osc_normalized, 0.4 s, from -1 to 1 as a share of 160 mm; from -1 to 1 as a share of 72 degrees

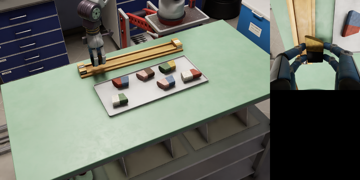R 601 -564 92, 0 1 -100, 100 -2 0, 42, tips 18 -29 146, 18 29 146, -18 29 146, -18 -29 146. Camera 1713 -820 945, -68 26 -69, 40 91 -4

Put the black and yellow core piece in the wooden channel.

[-0.230, -0.128, -0.038, -0.003, 0.001, -0.015, 0.58, 0.000, 0.000, 0.000, 0.000, 0.000, 0.000, 0.000, 0.000, 0.000, 0.000, 0.000, 0.000]
